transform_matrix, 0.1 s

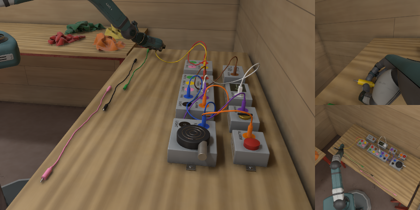R 844 23 27, 50 51 -70, 71 -70 0, 0, tips 18 36 106, 19 58 108, 7 45 63. Base. Camera -85 -1176 481, 55 70 -46, 79 -61 0
matrix: 0.492 0.710 0.504 0.844 0.492 -0.704 0.512 0.023 0.718 -0.004 -0.696 0.027; gripper: 0.000; thumb: 0.018 0.036 0.106; index: 0.019 0.058 0.108; middle: 0.007 0.045 0.063
base: 0.000 0.000 0.000

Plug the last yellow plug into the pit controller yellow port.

matrix: 0.492 0.710 0.504 0.845 0.492 -0.704 0.512 0.022 0.718 -0.004 -0.696 0.028; thumb: 0.018 0.040 0.104; index: 0.019 0.054 0.106; middle: 0.007 0.045 0.064
